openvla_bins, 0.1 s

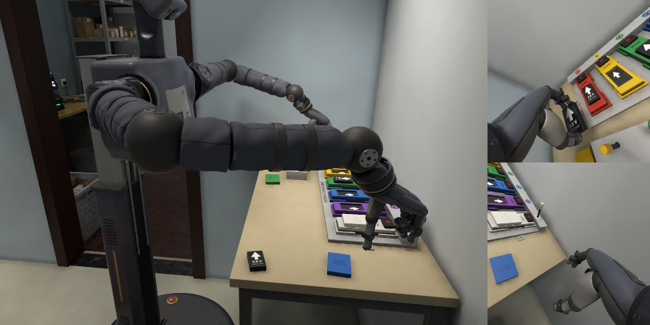R 278 146 655, 1 94 33, 94 -12 31, 79, tips 15 0 125, 24 93 126, 6 94 126, -10 40 66, -21 39 60. L 320 -100 1449, 5 90 43, -100 1 10, 58, tips 15 -9 124, 23 -82 125, 6 -82 125, -10 -42 56, -22 -42 51. Base. Camera 1346, -1 -94 -34

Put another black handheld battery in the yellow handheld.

128 128 128 128 128 128 211 128 128 128 128 128 128 128 128 128 128 128 128 128 128 128 136 135 107 126 131 127 114 128 128 128 128 128 128 128 128 128 128 128 128 128 128 128 128 128 128
